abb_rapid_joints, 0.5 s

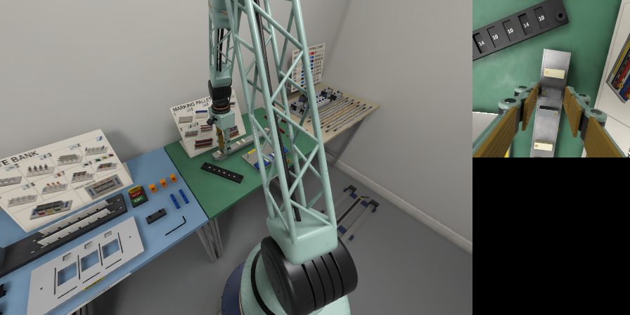R joints 17 36 118 -1 27 73, 666 -202 74, 0 0 -100, 100 1 0, 45. Torso joints 146. Camera 45 162 717, 56 -41 -72, -59 -81 0
MoveAbsJ [17.5,36.0,117.6,-0.6,26.5,72.6], vmax, fine, tool0;
g_MoveTo 45.1;
Set_torso [145.6];

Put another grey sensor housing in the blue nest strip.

MoveAbsJ [17.5,35.9,117.7,-0.4,26.3,72.3], vmax, fine, tool0;
g_MoveTo 26.1;
